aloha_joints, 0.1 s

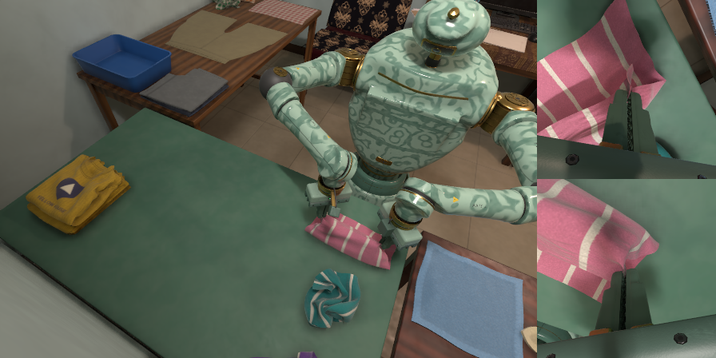R joints 118 26 -106 94 -109 94 -3, 559 -108 836, 0 0 -100, 65 -76 0, 2. L joints 109 23 -92 90 125 -107 55, 563 80 836, 0 0 -100, 73 68 1, 2. Torso joints 169. Base. Camera 1053 -38 1541, -57 -29 -77, -49 87 3
[1.902, 0.393, -1.614, 1.573, 2.190, -1.871, 0.954, 0.02, 2.067, 0.454, -1.844, 1.635, -1.898, 1.647, -0.058, 0.02, 0.169, 0.000, 0.000, 0.000]

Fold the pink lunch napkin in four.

[1.891, 0.433, -1.622, 1.655, 2.169, -1.854, 0.975, 0.00, 2.056, 0.462, -1.838, 1.705, -1.919, 1.636, 0.028, 0.04, 0.169, 0.000, 0.000, -0.001]
